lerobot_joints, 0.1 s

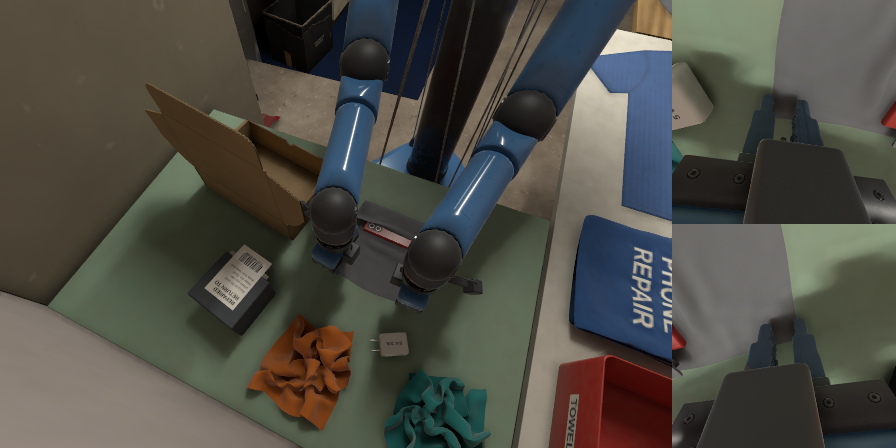R joints -16 44 48 0 -92 -68, 656 -54 21, 0 1 -100, 99 -11 0, 21. L joints -10 42 53 0 -95 -77, 659 111 21, 0 0 -100, -100 -5 0, 21. Torso joints 638. Base. Camera 889 78 702, -41 -23 -88, -45 89 -2
{"right_j1.pos": -15.5, "right_j2.pos": 44.2, "right_j3.pos": 48.3, "right_j4.pos": 0.3, "right_j5.pos": -92.5, "right_j6.pos": -68.2, "right_grip.pos": 22, "left_j1.pos": -10.1, "left_j2.pos": 41.6, "left_j3.pos": 53.1, "left_j4.pos": 0.2, "left_j5.pos": -94.7, "left_j6.pos": -77.1, "left_grip.pos": 22, "t1.pos": 638.2, "forward.pos": 0.0, "left.pos": 0.0, "turn_left.pos": 0.0}

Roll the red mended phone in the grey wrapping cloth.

{"right_j1.pos": -15.6, "right_j2.pos": 44.7, "right_j3.pos": 47.0, "right_j4.pos": 0.3, "right_j5.pos": -92.0, "right_j6.pos": -65.4, "right_grip.pos": 22, "left_j1.pos": -10.1, "left_j2.pos": 41.8, "left_j3.pos": 52.4, "left_j4.pos": 0.2, "left_j5.pos": -94.1, "left_j6.pos": -77.1, "left_grip.pos": 22, "t1.pos": 638.2, "forward.pos": 0.0, "left.pos": -0.1, "turn_left.pos": 0.0}
